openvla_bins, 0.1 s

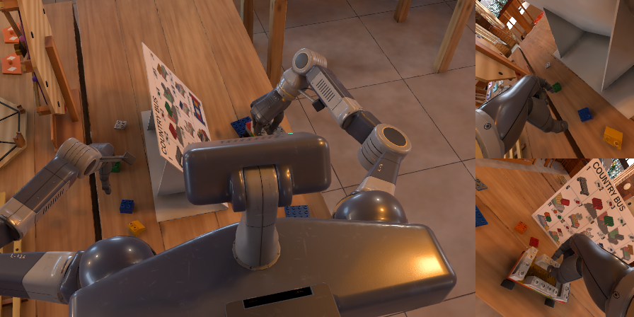R 76 -67 1394, -6 58 81, -88 35 -31, 3, tips 15 34 123, 16 59 125, 7 45 63, -10 42 56, -22 42 51. L -326 44 1289, 0 64 77, 3 77 -64, 48, tips 15 -3 124, 15 -90 125, 6 -43 74, -10 -40 66, -21 -39 59. Base. Camera 1129, 0 -64 -77

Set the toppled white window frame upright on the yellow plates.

128 129 130 128 128 128 0 128 128 128 128 128 128 128 128 128 128 128 128 128 128 128 128 128 128 128 128 128 130 128 128 128 128 128 128 128 128 128 128 128 128 128 128 128 128 128 128
